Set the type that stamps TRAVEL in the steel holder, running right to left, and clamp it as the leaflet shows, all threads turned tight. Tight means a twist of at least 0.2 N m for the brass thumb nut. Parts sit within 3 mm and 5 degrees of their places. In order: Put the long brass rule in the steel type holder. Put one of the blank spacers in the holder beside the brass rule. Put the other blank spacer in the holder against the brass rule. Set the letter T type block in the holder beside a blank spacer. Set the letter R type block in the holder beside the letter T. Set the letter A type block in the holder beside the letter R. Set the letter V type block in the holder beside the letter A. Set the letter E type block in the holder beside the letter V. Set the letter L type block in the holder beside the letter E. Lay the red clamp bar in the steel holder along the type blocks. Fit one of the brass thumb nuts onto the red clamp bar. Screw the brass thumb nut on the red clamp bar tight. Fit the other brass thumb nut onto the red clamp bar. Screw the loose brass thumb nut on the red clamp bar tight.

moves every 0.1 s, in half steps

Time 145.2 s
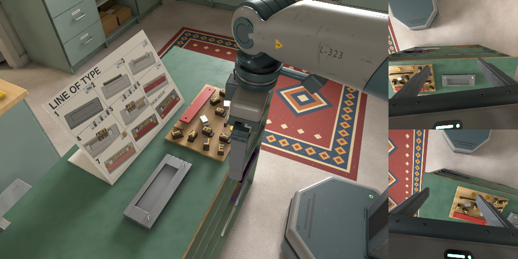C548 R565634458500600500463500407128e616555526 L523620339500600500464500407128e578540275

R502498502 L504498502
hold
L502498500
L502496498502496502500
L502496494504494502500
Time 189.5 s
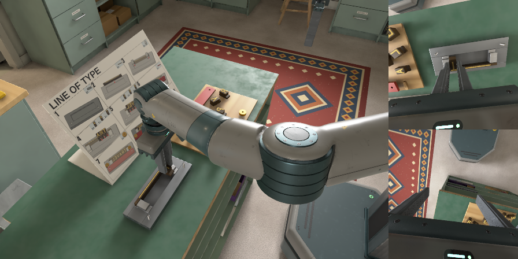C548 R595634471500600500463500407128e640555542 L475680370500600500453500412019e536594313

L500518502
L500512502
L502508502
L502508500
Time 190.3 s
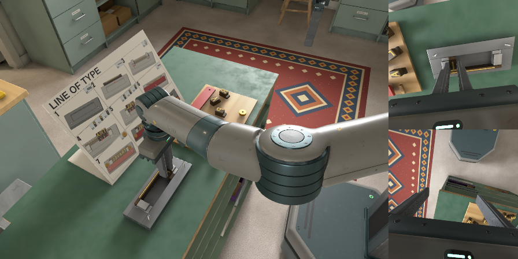C548 R595634471500600500463500407128e639555542 L475685370500600500453500412019e536596314

hold
hold
L504498502500500500510
L504498502500500500507
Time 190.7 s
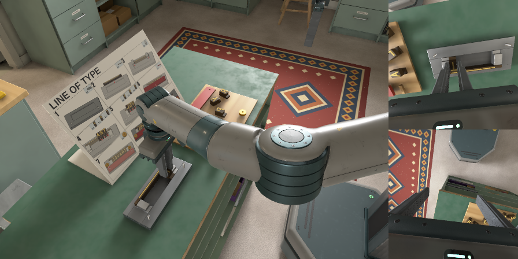C548 R595634471500600500463500407128e639555542 L475685370500600500452500412024e536596314

hold
hold
L502488500
L502470500
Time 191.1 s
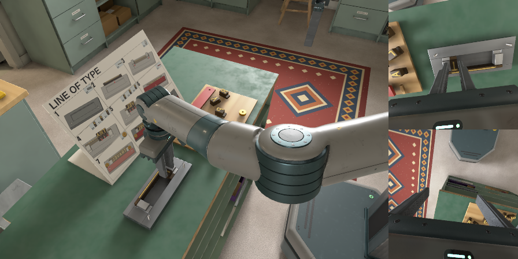C548 R595634471500600500463500407128e639555542 L475684370500600500452500412026e536596314

L508460510
L519464528500502500500
L533478557500504500503e493486530
L550490591500506500500e491490544
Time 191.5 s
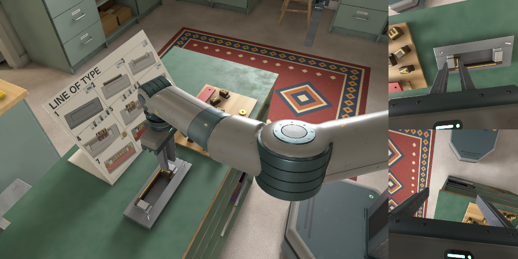C548 R595634471500600500463500407128e639555542 L477679374500600500452500412026e536593314

L564496617500508500500e485492564
L574496635500510500500e485496574
L579496641500510500503e486494586
L579496643500510500500
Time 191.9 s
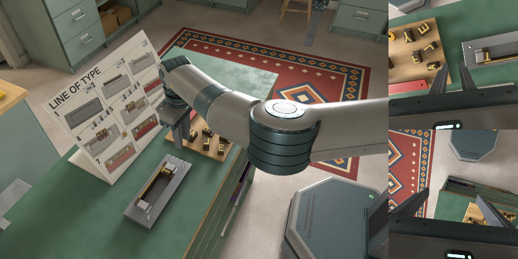C548 R595634471500600500463500407128e639555542 L488679395500600500447500415029e534592325

L579498641500510500500
L579498641502510500500
L581498641502510500500e498500608
L579498641502510500500
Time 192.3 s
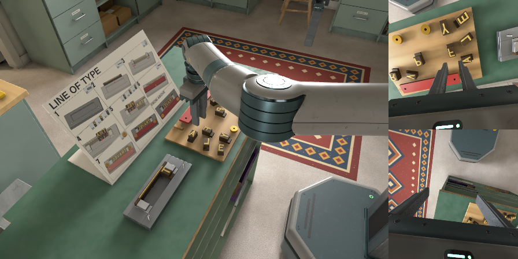C548 R595634471500600500463500407128e639555542 L501679419500600500442500418029e532592342

L579496641500510500500
L579498643500510500500
L577498639500510500500e522506628
L574500633502510500500
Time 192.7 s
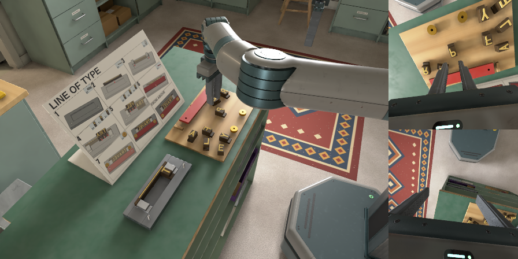C548 R595634471500600500463500407128e639556542 L514679444500600499438499422029e534592363

L564504613502508500500
L548510583502506500500
L529514549
hold
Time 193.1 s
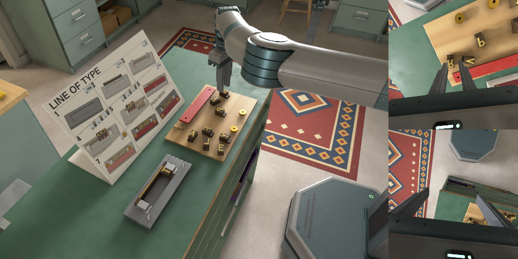C548 R595634471500600500463500407128e640556542 L523680460500600500435500424029e538594378

L506504506
hold
hold
hold
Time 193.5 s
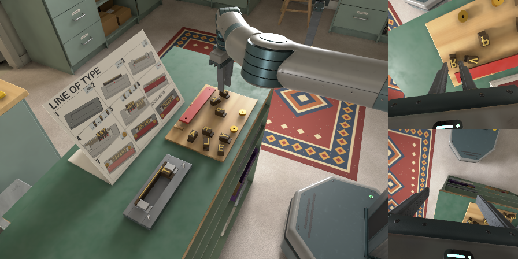C548 R595634471500600500463500407128e640556542 L524681461500600500435500424029e539595379

hold
hold
L500498494
hold
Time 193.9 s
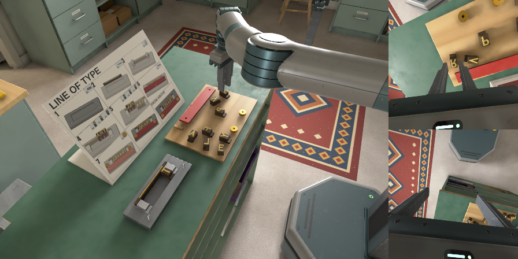C548 R595634471500600500463500407128e640556542 L524681461500600500435500424029e539595379

L500498494
hold
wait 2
L502508496500502500500
L504516494
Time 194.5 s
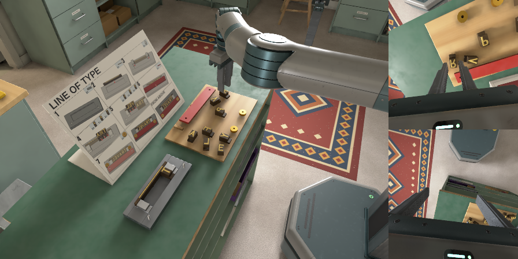C548 R595634471500600500463500407128e640556542 L524681461500600500434500425029e539595378

L504524494
L502522496500502500500
L502516498
hold
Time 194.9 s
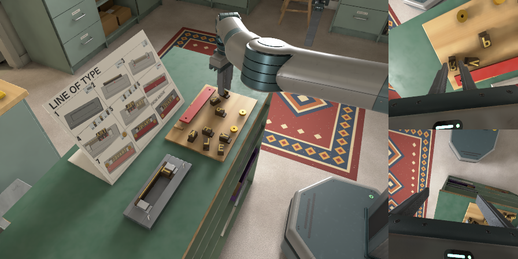C548 R595634471500600500463500407128e640556542 L524685460500600500433500425029e538597378

hold
hold
L502498498500500500471
hold
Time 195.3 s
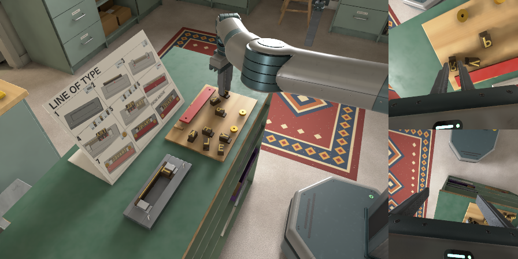C548 R595634471500600500463500407128e640556542 L524686460500600500433500425024e539598378

hold
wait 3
L502476498
L500456494
L494436484
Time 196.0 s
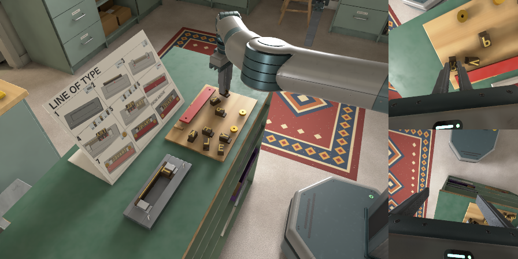C548 R595634471500600500463500407128e640556542 L524683460500600500433500425019e538596378

L487434468500498500500
L471448439500496500500
L454470409500492500500e481478420
L440488383500492500500e478486400
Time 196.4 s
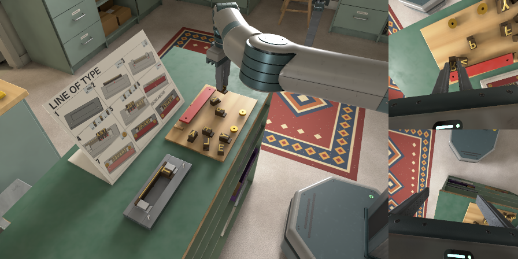C548 R595634471500600500463500407128e640556542 L520674452500600500435500424019e536591370

L432496367500490500500e480492388
L427498361500490500500e484500384
L427496359500490500500e488504386
L427496359500490500500e494502390
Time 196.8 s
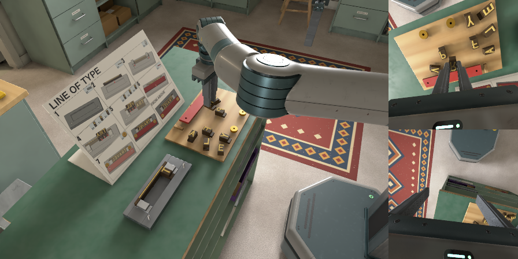C548 R595634471500600500463500407128e640556542 L508674430500600501439500421019e533590349

L427498359498490500500
L427498361498490500500
L427498361500490500500
L429498359500490500500e508508414
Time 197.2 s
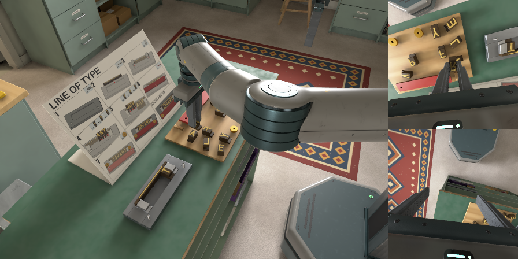C548 R595634471500600500463500407128e640556542 L495674407500600500444500417019e533590331

L429498359500490500500e513506418
L429496361498492500500e513504432
L430496363498492500500e513508440
L432500369498492500500e513510450
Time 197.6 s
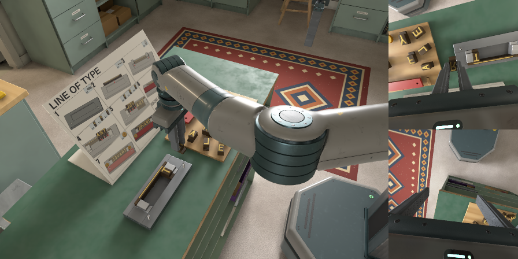C548 R595634471500600500463500407128e640556542 L482674383500600500448501414019e535591318

L438506381500492502500e511516456
L454514409500494502500e506516474
L471520441500494502500
L487518470
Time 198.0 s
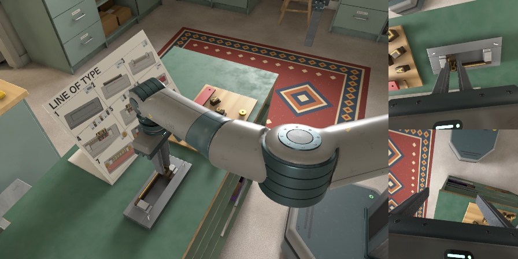C548 R595634471500600500463500407128e640556542 L473676366500600501452501412019e537593311

hold
hold
hold
hold
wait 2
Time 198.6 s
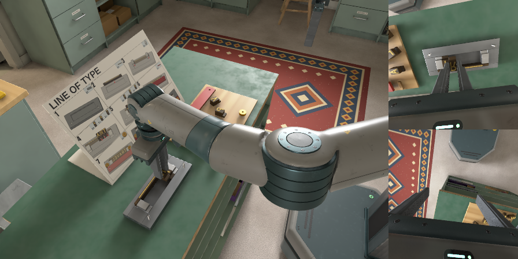C548 R595634471500600500463500407128e640556542 L472678365500600500453500412019e537594310

L504496504
hold
hold
hold
hold
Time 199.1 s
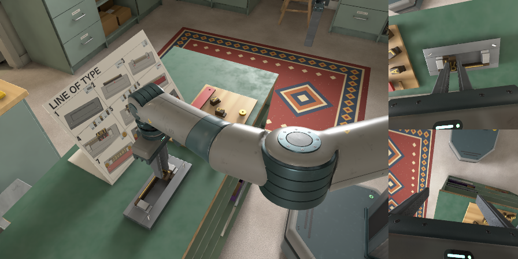C548 R595634471500600500463500407128e640556542 L473678365500600500453500412019e537594310

Re494496502 L502510500
L502522500
L502524500
L502520502
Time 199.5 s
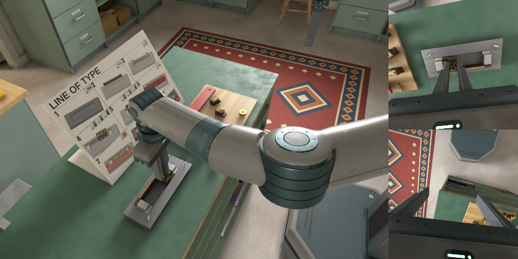C548 R595634471500600500463500407128e639555542 L473681365500600500453500412019e537595311

L500510502
L502506502
L504504504
hold
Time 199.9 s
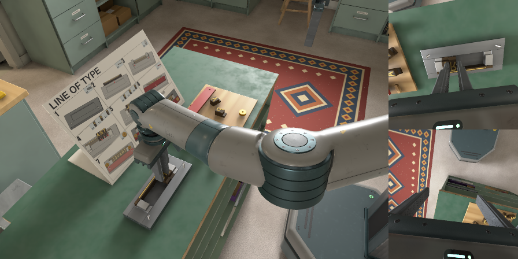C548 R595634471500600500463500407128e639555542 L472683365500600500453500412019e537596312

L504500504
hold
hold
L504498502500500500510
L504498502500500500507
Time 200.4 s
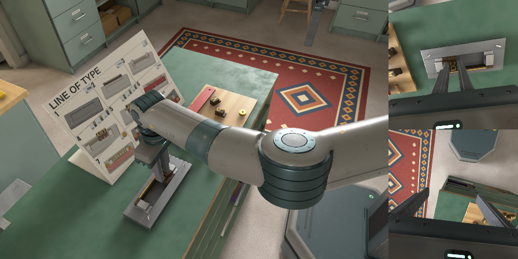C548 R595634471500600500463500407128e639555542 L473683366500600500453500412029e537596312

hold
L502498500
L502490500500502500500
L502474502
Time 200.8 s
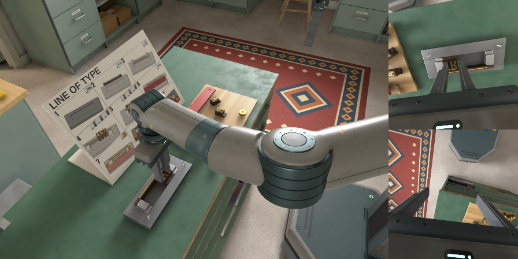C548 R595634471500600500463500407128e639555542 L473683366500600500452500412026e537596312

L508466510500510500500
L514470524500524500503
L527482544500548500500
L537492567500572500500e491494534
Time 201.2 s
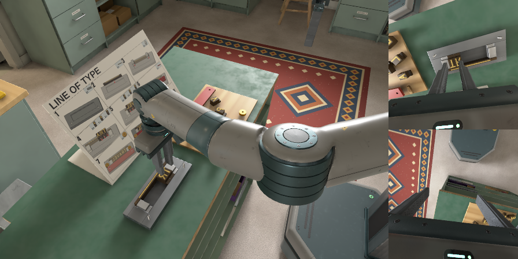C548 R595634471500600500463500407128e639555542 L475679371500600500438500422029e536594312

L550498587500594500500
L558498605500614500500
L564498615500624500500
L566498621500628500500e485500572
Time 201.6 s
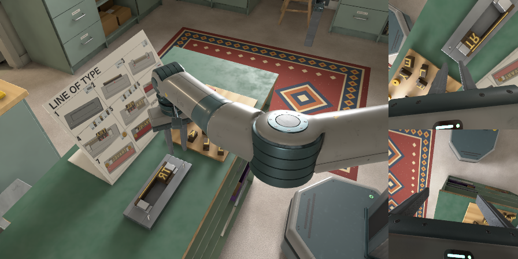C548 R595634471500600500463500407128e639556542 L484679388500600500403500476029e535594319

L562498613500622500500
L556500601500610500500
L545504579500586500500
L531512553500560500500
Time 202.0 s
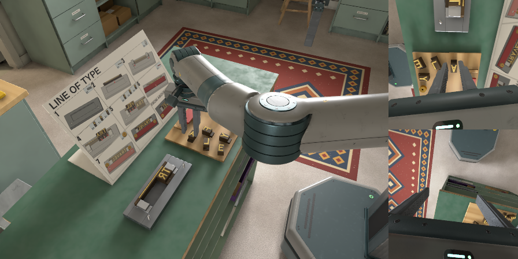C548 R595634471500600500463500407128e639555542 L493679405500600500407500536029e533594330

L519512532502536500500
L510510514
hold
hold
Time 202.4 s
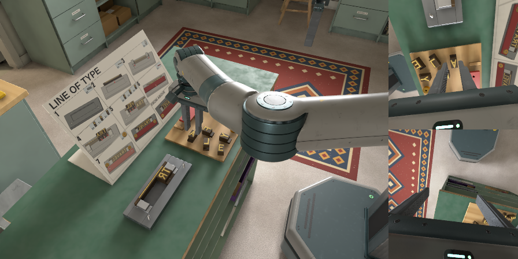C548 R595634471500600500463500407128e639555542 L495681407500600500411500547029e533596333

L502498498500500500500
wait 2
L500506500
L498516500
L498524500
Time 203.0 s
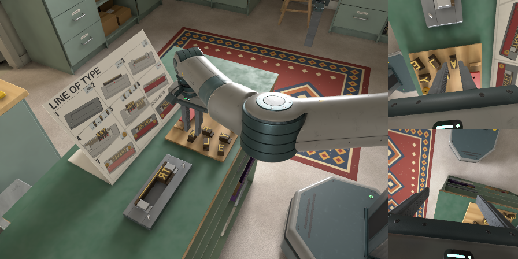C548 R595634471500600500463500407128e639555542 L495683407500600500412500547029e533596333

L498524500
hold
hold
L502500498
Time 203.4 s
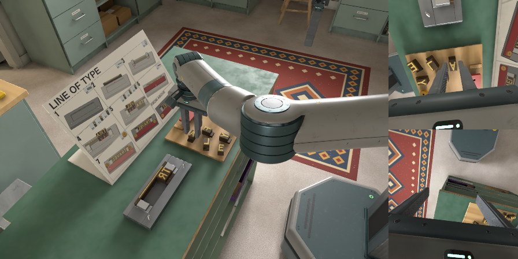C548 R595634471500600500463500407128e639555542 L494685408500600500412500547029e533598334

L502500498500500502471
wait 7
L502500498
hold
hold
